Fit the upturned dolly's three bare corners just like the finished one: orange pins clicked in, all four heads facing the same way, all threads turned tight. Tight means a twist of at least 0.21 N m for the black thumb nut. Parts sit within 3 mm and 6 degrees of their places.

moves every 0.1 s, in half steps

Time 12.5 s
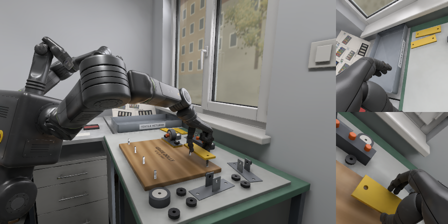C509 R531566422501600500590500543046t515516625i523577626m506579625r490542557l478542551e465503347 L432517505500600500452500413096t515512623i521394624m504394625r487393622l472396602e346486511

hold
hold
R497500500499502498500
R497504500497502497500
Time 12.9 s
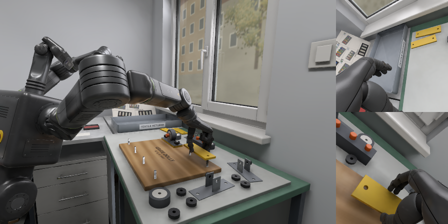C509 R531566422501600499590499543046t515516625i523577626m506579625r490542557l478542551e465503347 L432517505500600500452500413096t515512623i521394624m504394625r487393622l472396602e346486511

R496508501495502497500
R496510501
R497512500497500497500
R499514498
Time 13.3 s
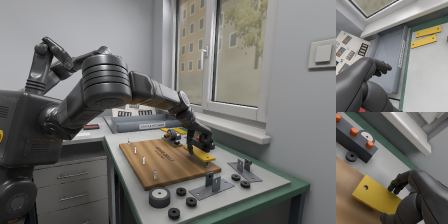C509 R531569422503600497591499542046t515516625i523577626m506579625r490542557l478542551e466503348 L432517505500600500452500413096t515512623i521394624m504394625r487393622l472396602e346486511

R497520500
R497522500
R497524500
R497520500
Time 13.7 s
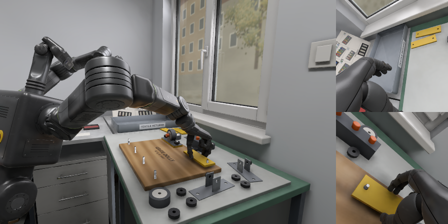C509 R531574422503600497590499543046t515516625i523577626m506579625r490542557l478542551e467504348 L432517505500600500452500413096t515512623i521394624m504394625r487393622l472396602e346486511

R497510500
hold
Rt500507499i500493499
hold
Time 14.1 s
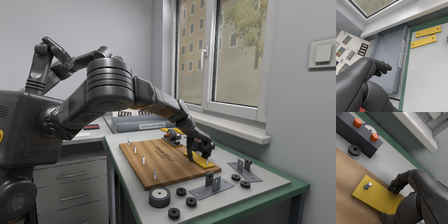C509 R531575423503600497590498543046t515516625i523577626m506579625r490542557l478542551e467505348 L432517505500600500452500413096t515512623i521394624m504394625r487393622l472396602e346486511

Rt500505499i500495499
Rt500502500i499498500
Rt501500500i499501500m500501500
Rt501499500i500502500m500502500
Rt501498500i500502500m500503500
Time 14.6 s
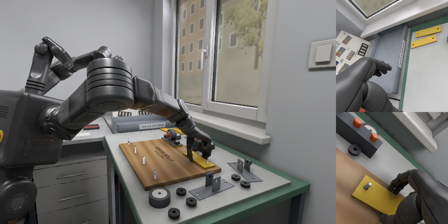C509 R531575423503600497590499543049t515515625i523579626m506580625r490542557l478542551e468504348 L432517505500600500452500413096t515512623i521394624m504394625r487393622l472396602e346486511

Rt500497500i500502500m500503500
Rt500496500i500504500m500504500
Rt500496500i500504500m500502500r500498503l500499501
Rr500498506l501497503
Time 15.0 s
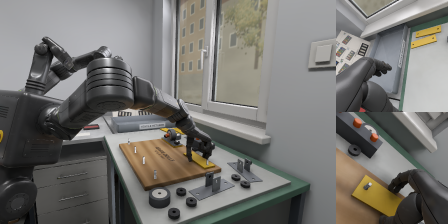C509 R531575423503600497590498543057t515511625i523583626m506584625r490541558l478541552e467504348 L432517505500600500452500413096t515512623i521394624m504394625r487393622l472396602e346486511

Rt500499500m500500501l501498505
R497494500l500499503
R497480500r500500502l500500502
R500464497500502500500r500500502l500500502
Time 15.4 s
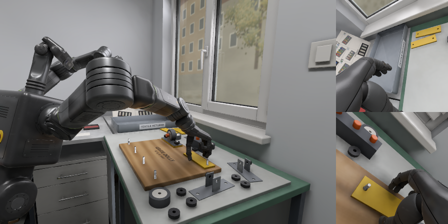C509 R531573422503600496591499543058t515510625i523583626m506584626r490540563l478539556e467504348 L432517505500600500452500413096t515512623i521394624m504394625r487393622l472396602e346486511

R518448493501506502500r500500502
R536440490501508502500r500500502
R564438482501512502500l500500502
R583446476501514502500
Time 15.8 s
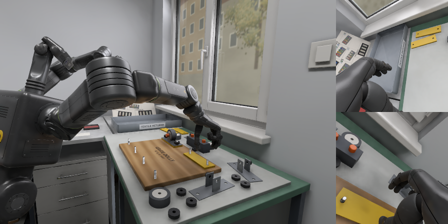C509 R541562420502600497593499536058t515510625i523583626m506584626r490540566l478539559e468504349 L432517505500600500452500413096t515512623i521394624m504394625r487393622l472396602e346486511

R603464469504516502500
R612482467503518500500l501500501
R612492467503518500500
R604496471502516499500
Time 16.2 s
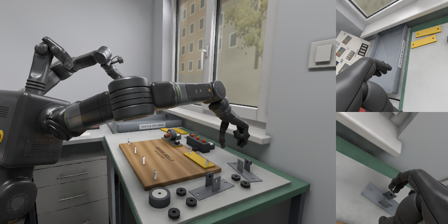C509 R564558413500600499597501525058t515510625i523583626m506584626r490540566l479539560e477512356 L432517505500600500452500413096t515512623i521394624m504394625r487393622l472396602e346486511

R580498476502512499500
R552500481500510500500
R526496488
hold
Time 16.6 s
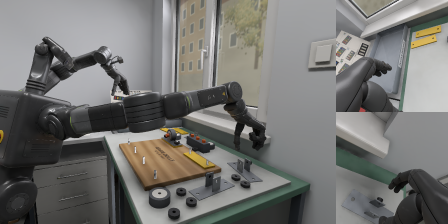C509 R574559410499600500598501519058t515510625i523583626m506584626r490540566l479539560e484520363 L432517505500600500452500413096t515512623i521394624m504394625r487393622l472396602e346486511

hold
hold
R497498500
hold
R497508500t500502500i500499500m500499500
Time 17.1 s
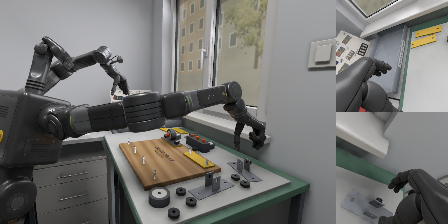C509 R574559410499600500598501519058t515510625i523583626m506584626r490540566l479539560e484520363 L432517505500600500452500413096t515512623i521394624m504394625r487393622l472396602e346486511

R494528500502500499500t500507500i500497500m500496500r500501498l500500498e500510494
R494546500t500502500i500499500m500499500r500501500l500500499
R494550500t500506499i500497499m500497499r500500499l500500499
R496548501t500498500i501500500m500500499r500500501l500500501
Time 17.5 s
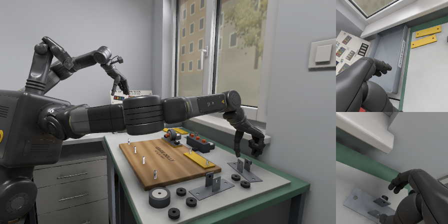C509 R574567410500600500598500519052t515514624i523581625m506581625r490541565l479539559e484522361 L432517505500600500452500413096t515512623i521394624m504394625r487393622l472396602e346486511

R497542500
R497528500i500501500m500501500r500500501
hold
hold
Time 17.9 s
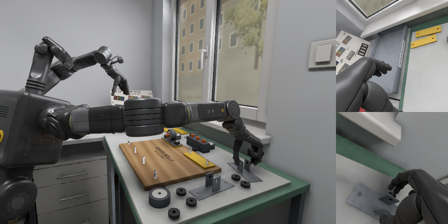C509 R574574410500600500598500519053t515513625i524581625m506581625r490540566l479539559e484523361 L432517505500600500452500413096t515512623i521394624m504394625r487393622l472396602e346486511

hold
hold
R497496497499500498500t500503500i500497501m500498501
Rt500505500i500495501m500496501
Rt500505500i500495500m500495500
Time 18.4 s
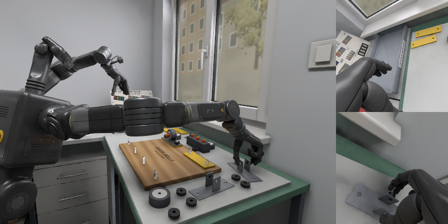C509 R574574410500600500598500519049t515515625i524579626m506579626r490540566l479539559e484523361 L432517505500600500452500413096t515512623i521394624m504394625r487393622l472396602e346486511

Rt500505500i500494500m500495500
Rt500504500i500494500m500495500
Rt500499500i500494500m500495500
Ri500499500m500495500
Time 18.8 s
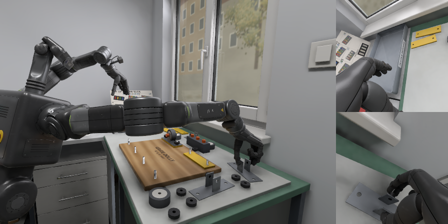C509 R574574410500600500598500519041t515517625i524573626m506573626r490540566l479539559e484523361 L432517505500600500452500413096t515512623i521394624m504394625r487393622l472396602e346486511

Rt500505499i500496499m500498499
Rt501516497i499493498m500496498r500500498l500500498
Rt502524495i499490497m500493497r500500497l501500497
Rt502524494i499489497m500491497
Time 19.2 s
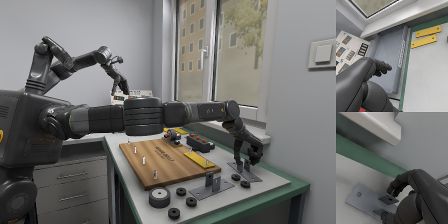C509 R574574410500600500598500519038t515519624i524572625m506572625r490540564l479539557e484523361 L432517505500600500452500413096t515512623i521394624m504394625r487393622l472396602e346486511

R497496500t502523495i499488498r500500497l501501497
Rt502522495r500500497
R497492500l500500498
R496488498i498488497r500500497l500500498
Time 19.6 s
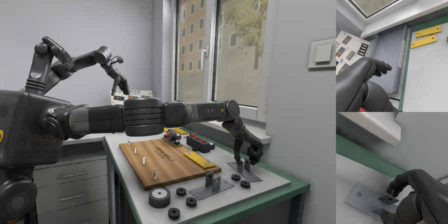C509 R574574410500600500598500519037t515520624i524572626m506572625r490540561l479540555e484523361 L432517505500600500452500413096t515512623i521394624m504394625r487393622l472396602e346486511

R494476500
R490462501502498499500r500501497l500501498
R476450505502494499500
R457444508500492500500
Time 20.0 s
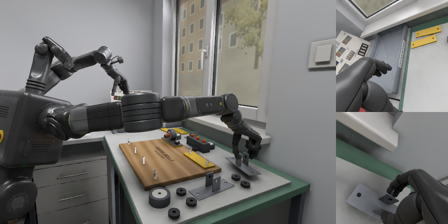C509 R571567411501600500598499522037t515520624i524572626m506572625r490541558l478541552e482520360 L432517505500600500452500413096t515512623i521394624m504394625r487393622l472396602e346486511

R432444519500488500500r500501499l500501499
R410454525500484500500
R393472529500482500500
R387488531500482500500r499501499
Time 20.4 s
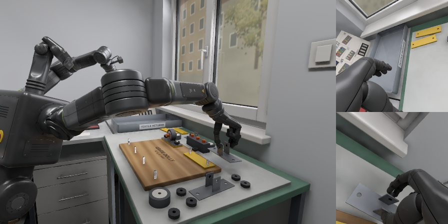C509 R552559417501600500595499532037t515520624i524572626m506572625r490542557l478542552e474509353 L432517505500600500452500413096t515512623i521394624m504394625r487393622l472396602e346486511

R390496532500482503500
R399498529500482503500
R423496521501486502500
R445496516500492500500
